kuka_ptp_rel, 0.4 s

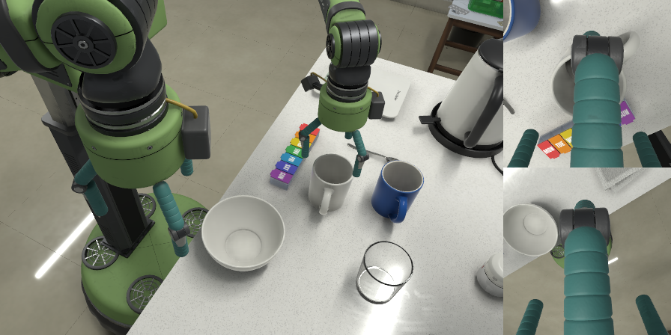R joints -36 129 51 86 -60 99 -154, 461 -341 343, 0 0 -100, 0 -100 0, 102. L joints 99 10 -105 67 -79 76 -128, 570 15 129, 8 -6 -99, -7 -100 5, 102. Torso joints 808. Camera 658 -516 714, -28 57 -77, 89 46 1

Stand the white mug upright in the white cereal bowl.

R: PTP_REL {A1 -0.10, A2 0.07, A3 0.00, A4 -0.16, A5 0.01, A6 -0.01, A7 -0.10}
R: GRIP(102.0)
L: PTP_REL {A1 -0.93, A2 -0.34, A3 -0.38, A4 -0.47, A5 -0.50, A6 -0.79, A7 -0.05}
